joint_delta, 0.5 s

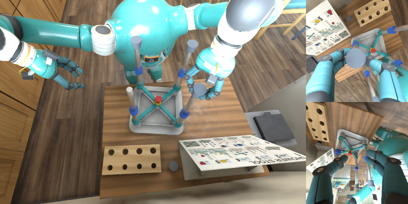R joints 121 131 -58 113 148 -103 -152, 299 -361 366, 0 48 -88, -100 -1 -1, 44, tips 0 -31 145, 12 30 147, -12 30 146. L joints 151 43 -73 70 -65 103 -72, 516 -12 412, 9 -13 -99, -76 -65 2, 20, tips 0 18 144, 12 -19 146, -12 -20 146. Torso joints 313. Base. Camera 669 -243 787, -40 20 -89, 38 92 4

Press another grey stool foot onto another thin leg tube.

R500500501499500499500501t500500500i500500500m500500500 L497504494513503491504487t500472485i500523490m500526489
